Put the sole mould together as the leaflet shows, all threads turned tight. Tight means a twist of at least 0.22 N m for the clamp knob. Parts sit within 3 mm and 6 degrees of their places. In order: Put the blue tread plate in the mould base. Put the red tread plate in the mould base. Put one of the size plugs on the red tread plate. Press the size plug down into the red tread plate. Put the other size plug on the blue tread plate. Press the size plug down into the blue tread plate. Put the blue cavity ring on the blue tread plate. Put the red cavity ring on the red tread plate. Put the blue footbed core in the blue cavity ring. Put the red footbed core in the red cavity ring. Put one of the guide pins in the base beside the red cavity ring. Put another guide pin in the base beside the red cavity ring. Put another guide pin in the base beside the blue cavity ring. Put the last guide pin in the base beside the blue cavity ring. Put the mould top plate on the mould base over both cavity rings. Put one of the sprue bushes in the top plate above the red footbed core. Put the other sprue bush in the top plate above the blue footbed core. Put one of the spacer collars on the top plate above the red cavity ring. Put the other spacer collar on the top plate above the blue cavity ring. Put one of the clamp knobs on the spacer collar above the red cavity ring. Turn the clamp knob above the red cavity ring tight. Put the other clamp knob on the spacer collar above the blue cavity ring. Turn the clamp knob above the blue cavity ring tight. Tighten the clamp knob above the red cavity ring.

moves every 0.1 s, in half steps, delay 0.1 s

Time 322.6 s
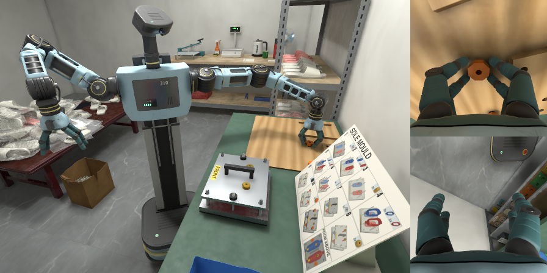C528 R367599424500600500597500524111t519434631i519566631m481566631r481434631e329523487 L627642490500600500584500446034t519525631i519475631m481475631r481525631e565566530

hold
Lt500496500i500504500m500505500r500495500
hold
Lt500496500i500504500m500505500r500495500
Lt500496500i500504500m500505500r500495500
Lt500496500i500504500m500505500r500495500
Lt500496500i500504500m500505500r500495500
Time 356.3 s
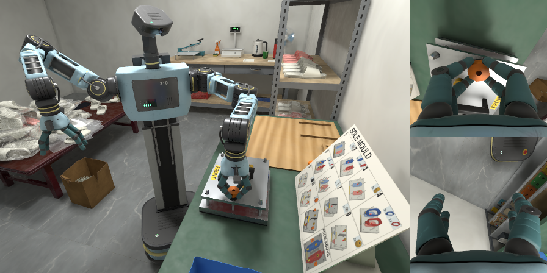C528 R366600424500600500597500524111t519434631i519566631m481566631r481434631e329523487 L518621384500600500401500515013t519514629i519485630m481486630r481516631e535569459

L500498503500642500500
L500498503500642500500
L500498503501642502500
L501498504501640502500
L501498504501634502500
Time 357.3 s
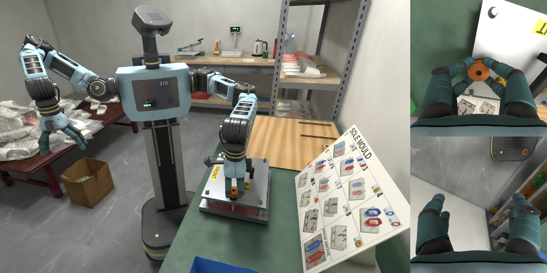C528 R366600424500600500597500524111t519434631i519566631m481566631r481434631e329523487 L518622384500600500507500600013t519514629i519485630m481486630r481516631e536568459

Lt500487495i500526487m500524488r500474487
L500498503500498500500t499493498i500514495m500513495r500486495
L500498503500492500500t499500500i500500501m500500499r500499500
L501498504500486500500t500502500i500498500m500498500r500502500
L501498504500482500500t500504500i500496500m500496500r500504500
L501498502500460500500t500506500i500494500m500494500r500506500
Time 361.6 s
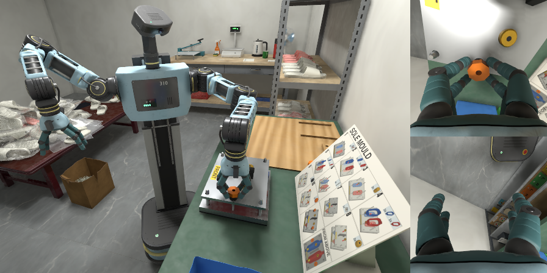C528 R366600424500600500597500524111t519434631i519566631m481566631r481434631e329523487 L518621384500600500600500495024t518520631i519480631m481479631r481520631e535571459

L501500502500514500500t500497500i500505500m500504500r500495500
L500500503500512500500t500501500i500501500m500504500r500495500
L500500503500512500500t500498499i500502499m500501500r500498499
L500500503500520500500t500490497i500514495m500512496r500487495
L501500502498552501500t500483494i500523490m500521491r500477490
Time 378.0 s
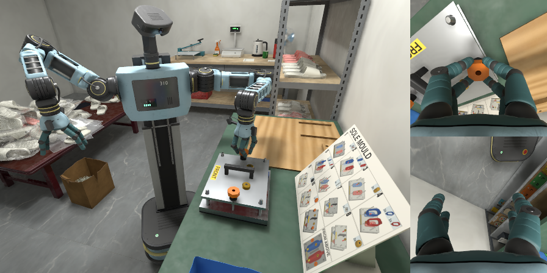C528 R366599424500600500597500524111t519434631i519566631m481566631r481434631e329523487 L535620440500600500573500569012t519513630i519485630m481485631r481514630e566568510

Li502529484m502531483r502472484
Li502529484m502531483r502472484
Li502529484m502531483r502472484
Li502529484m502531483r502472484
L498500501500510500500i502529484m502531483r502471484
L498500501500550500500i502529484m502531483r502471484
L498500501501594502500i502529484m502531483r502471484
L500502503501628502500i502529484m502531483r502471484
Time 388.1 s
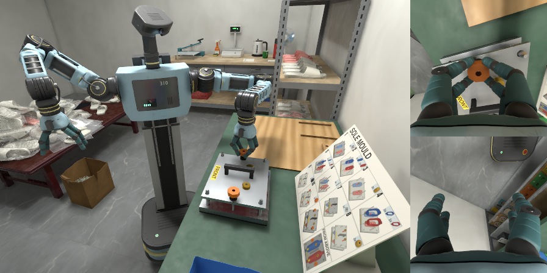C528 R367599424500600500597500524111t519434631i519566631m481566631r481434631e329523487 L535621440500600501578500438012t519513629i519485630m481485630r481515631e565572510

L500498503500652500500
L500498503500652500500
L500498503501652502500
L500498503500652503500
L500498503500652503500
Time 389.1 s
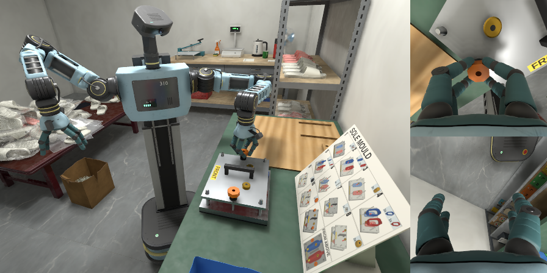C528 R366600424500600500597500524111t519434631i519566631m481566631r481434631e329523487 L535621440501600501408501461012t519513629i519485630m481485630r481515631e565571510

L500498503501652502500
L500498503501652502500
L500498503501652502500e500494497
L500498503501652502500
L500498503500652503500
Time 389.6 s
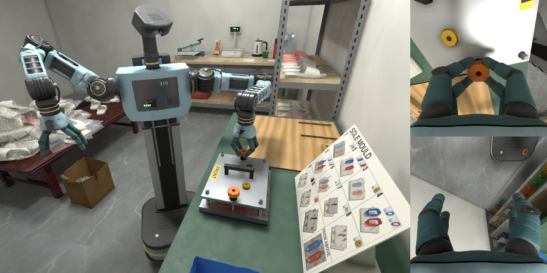C528 R366600424500600500597500524111t519434631i519566631m481566631r481434631e329523487 L535621440500600501420500559012t519513629i519485630m481485630r481515631e565572509

L500498503500652503500
L500498503501652502500
L500498503500646500500
L500498503500606500500
L500496503500562500500
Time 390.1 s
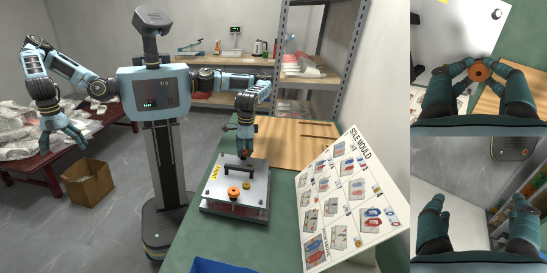C528 R366600424500600500597500524111t519434631i519566631m481566631r481434631e329523487 L535621440500600501509499600012t519513629i519485630m481485630r481515631e565571510

hold
hold
Lt499485493m501528484
hold
L501496502500496500500t500492497i500516493m500515493r500483493
L501496502500492500500t500499500i500499500m500500501r500500499
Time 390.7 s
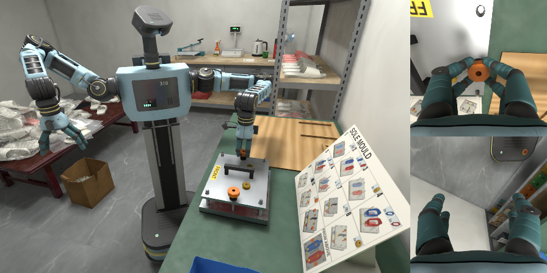C528 R367600424500600500597500524111t519434631i519566631m481566631r481434631e329523487 L535621440500600501526499597012t519513629i519485630m481485630r481515631e565571510

L501494502500486500500t500502500i500498500m500498500r500502500
L500494503500482500500t500504500i500496500m500496500r500504500
L501496502499460498500t500506500i500494500m500495499r500506500
L500498503499426498500t499508501i500494500m500494500r500507500
L500500503499392498500m500496500r500504500
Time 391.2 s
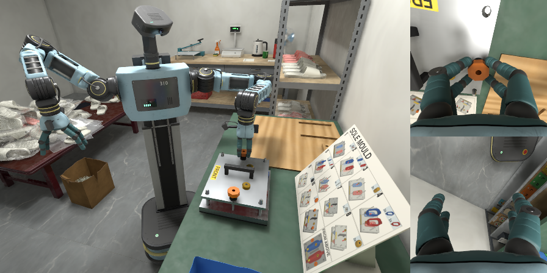C528 R366599424500600500597500524111t519434631i519566631m481566631r481434631e329523487 L535621440500600501512499599023t519519630i519480631m481480630r481521631e565571510

L498500501500370500500t499503501
L498500501500360500500
L498500501500358500500e499498496
L500498503500358500500
L500498503499358498500
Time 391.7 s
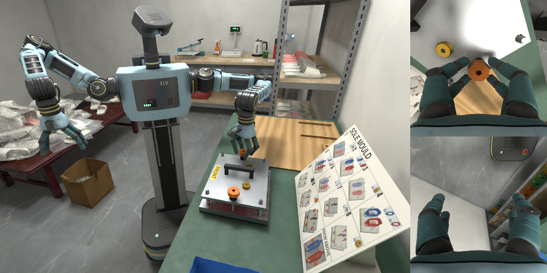C528 R366599424500600500597500524111t519434631i519566631m481566631r481434631e329523487 L535621440500600501431499572031t518523631i519476631m481477631r481524631e565571510

L500498503499358498500
L500500503500358497500
L500500503500358500500
L498500501500358500500
L498498501499356498500
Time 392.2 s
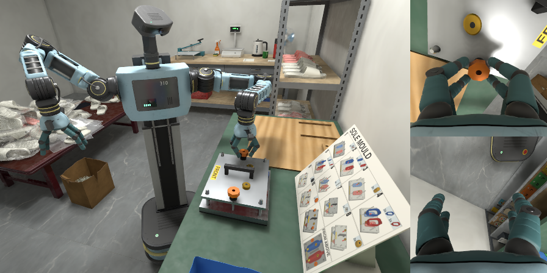C528 R366600424500600500597500524111t519434631i519566631m481566631r481434631e329523487 L535621440500600501401500484031t518523631i519476631m481477631r481524631e565571510

L498498501499356498500e499496496
L500498503499358498500
L500498503500358500500
L500500503500358500500
L500500503500358500500
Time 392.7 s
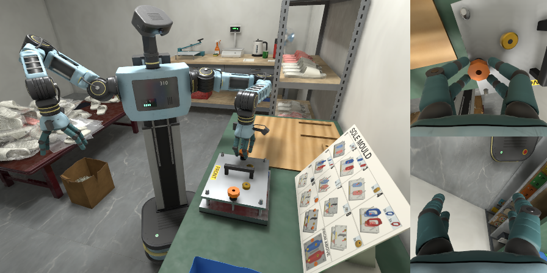C528 R366599424500600500597500524111t519434631i519566631m481566631r481434631e329523487 L535620440500600500458500409031t518523631i519476631m481477631r481524631e565571510

L500500500502358499500
L500498500500358497500
L500498500500358497500
L500498503499358498500
L500500503500358500500
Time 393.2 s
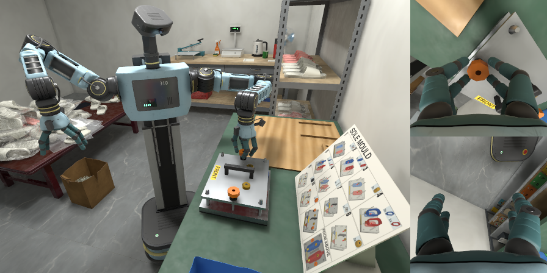C528 R366600424500600500597500524111t519434631i519566631m481566631r481434631e329523487 L535621440500600501542501409031t518523631i519476631m481477631r481524631e565572509

L500500503500356500500e501496502
L498500501500356500500
L498498501499356498500
L498498501499358498500
L500498503499358498500
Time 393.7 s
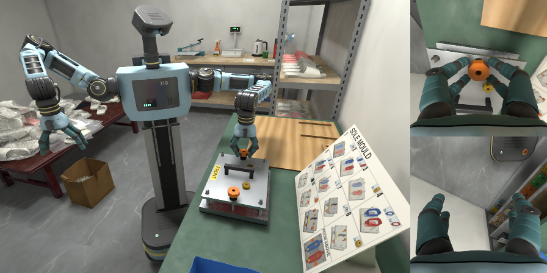C528 R366600424500600500597500524111t519434631i519566631m481566631r481434631e329523487 L535621440500600501600500494031t518523631i519476631m481477631r481524631e565571510

L500500503500382500500
L500500503500422500500
hold
hold
hold
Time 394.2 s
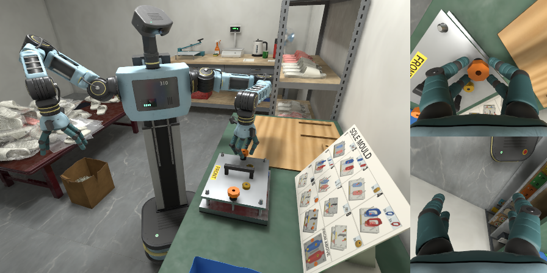C528 R366599424500600500597500524111t519434631i519566631m481566631r481434631e329523487 L535621440500600501584499554031t518523631i519476631m481477631r481524631e565572510

hold
L500498500500506500500t500495500i500504500m500504500r500495500
L500498500500512500500
L500498500500514500500t500495500i500504500
L500498503500514500500t500495500i500504500m500504500r500495500
L500500503500514500500t501500500i500504500m500504500r500495500
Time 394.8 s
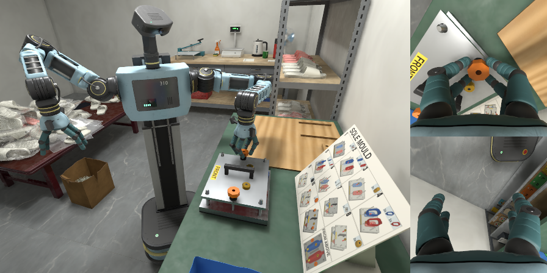C528 R366599424500600500597500524111t519434631i519566631m481566631r481434631e329523487 L535621440500600501586499551023t518519631i519479631m481480631r481519631e565572509

L500500503500514500500t500501500i500504500
L498500501500514500500t500496499i500504499m500504499r500495499
L498500501500520500500t500488496i500516494m500515494r500484493
L500500503500554500500t500483493i500522490m500522490r500477489
L500500503500596500500t500486494
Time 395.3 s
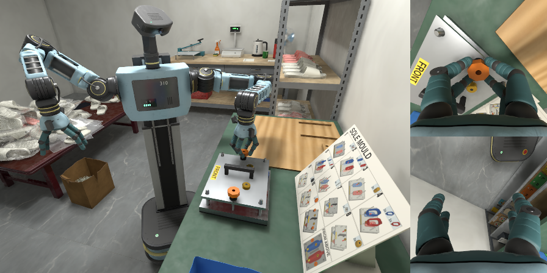C528 R366600424500600500597500524111t519434631i519566631m481566631r481434631e329523487 L535621440500600501591499542017t519516631i519483631m481483630r481517631e565572509

L500498503500628500500i500521490r500478490
L500498503501644502500t499487495i500523489m500522490r500477489
L500498503501650502500t499485493i500526487m500524488r500474486e500494497
L500498503501652502500t499483492i500528485m500527486r500471484
L500498503498652501500i500529485
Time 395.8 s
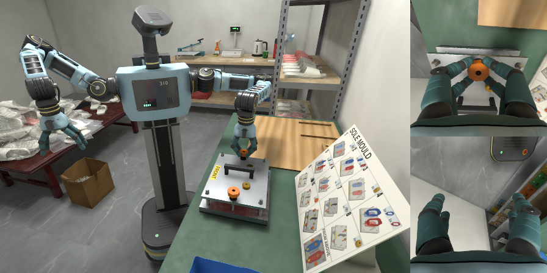C528 R366600424500600500597500524111t519434631i519566631m481566631r481434631e329523487 L535621440500600501594500465014t519514630i519484630m481485630r481515630e565572509

L500498503498652501500m500527485
L500498503498652501500r500471484
L500498503500652500500
L500498503500652500500
L500498503500652500500
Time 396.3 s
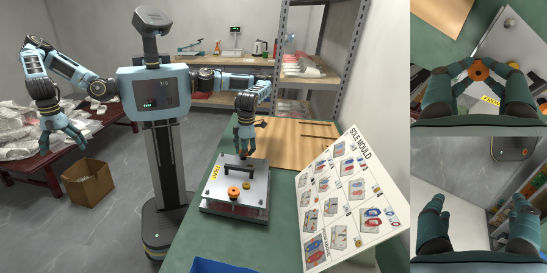C528 R366599424500600500597500524111t519434631i519566631m481566631r481434631e329523487 L535621440500600500518500402013t519514630i519484630m481485630r481515630e565571510

L500498503501654502500
L500498503501654502500
L500498503501652502500
L500498503500652503500e501492502
L500498503498652501500
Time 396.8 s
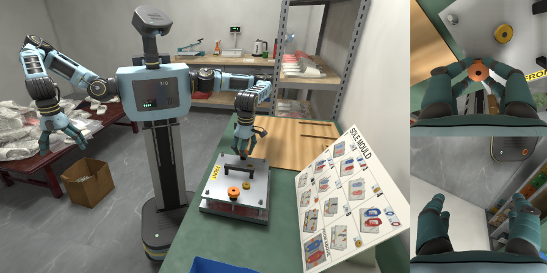C528 R366600424500600500597500524111t519434631i519566631m481566631r481434631e329523487 L535621440500600501424501435013t519514630i519484630m481485630r481515630e565572509

L500498503498652501500
L500498503500652500500
L500498503501652502500
L501498502501652502500
L501498502501652502500
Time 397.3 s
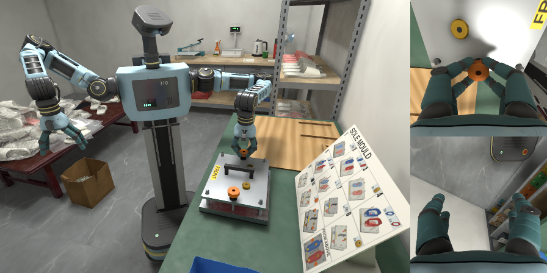C528 R366600424500600500597500524111t519434631i519566631m481566631r481434631e329523487 L535621440500600500402500522013t519514630i519484630m481485630r481515630e565571510

L500498503500652500500
L500498503500652500500
L500498503501652502500
L500498503501646502500
L500498503501608502500
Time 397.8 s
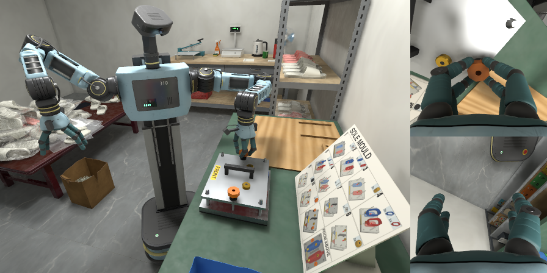C528 R366600424500600500597500524111t519434631i519566631m481566631r481434631e329523487 L535621440500600500469500595013t519514630i519484630m481485630r481515630e565571510

L500498503500562500500
hold
hold
hold
hold
